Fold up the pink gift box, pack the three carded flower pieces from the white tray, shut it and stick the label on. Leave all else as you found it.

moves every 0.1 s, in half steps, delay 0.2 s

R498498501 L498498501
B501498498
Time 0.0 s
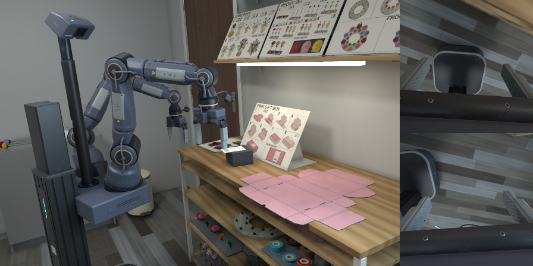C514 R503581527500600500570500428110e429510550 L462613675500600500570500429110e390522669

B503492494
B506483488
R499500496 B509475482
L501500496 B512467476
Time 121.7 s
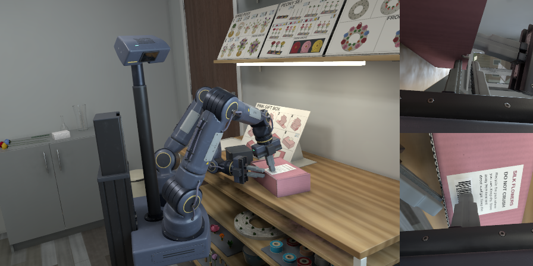C514 R565628579522597507593477528000e513543514 L555628575581501442500400500013e502553631

hold
R492476494499500503540 L487486517500500500517
R493446485499500503540 L471472535500502500500
R496420457500500500540 L461450549499514498500
R500418424500500500540 L464436556499524498500
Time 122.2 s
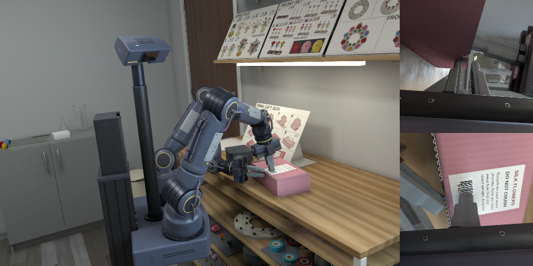C514 R564623578520598506593479528003e511543512 L553625579581501441501400500013e496550634

R502422403501500502540 L471442552500522500500
R502430396501500502528 L477456539503518501500
R502448415 L489478518
R500462437 L496492508500504500500
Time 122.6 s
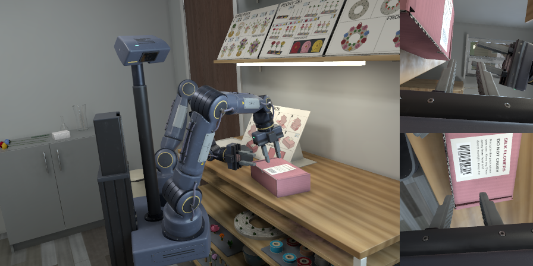C514 R564608562520598507594479528054e499540499 L547615589572500431500400500030e474543643

R501478464
hold
hold
hold
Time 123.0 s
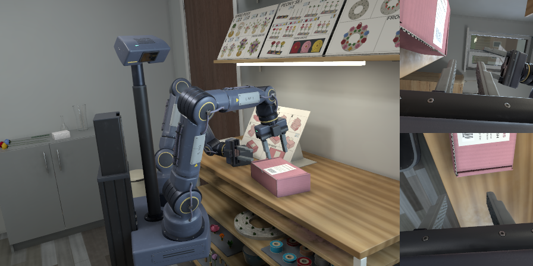C514 R564601551520598507594479528060e494539495 L546613591570501429500400499030e472542644

hold
hold
R498500501
hold
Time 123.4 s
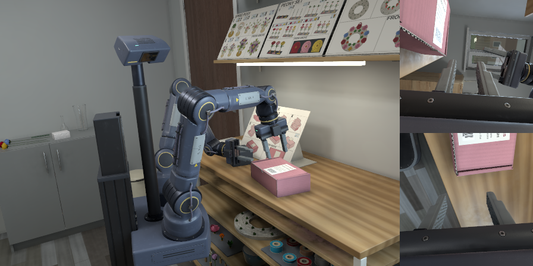C514 R564601551520598506594479528060e494539495 L546613590570501429500400500030e472542644

hold
hold
hold
hold
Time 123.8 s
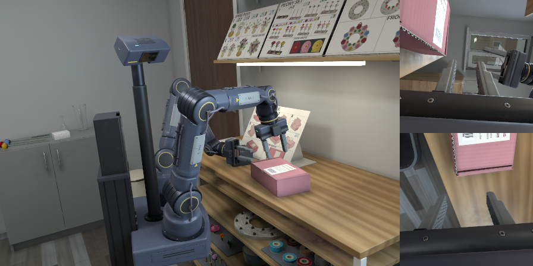C514 R564601551520598506594479528060e494539495 L546613590570501429500400500030e472542644

done
